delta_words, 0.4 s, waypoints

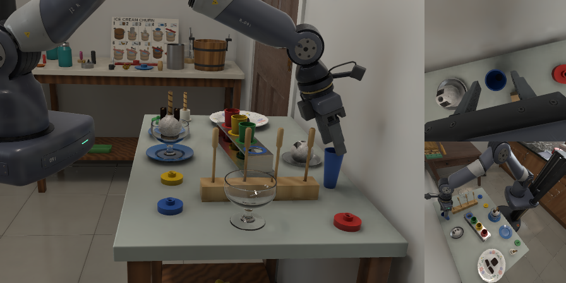R 270 293 857, 39 92 6, 15 1 -99, 59. Camera 395, 1 33 94, 100 -4 0

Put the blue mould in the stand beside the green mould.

R right 10 down 27 away 2 tipaway 0 close 12
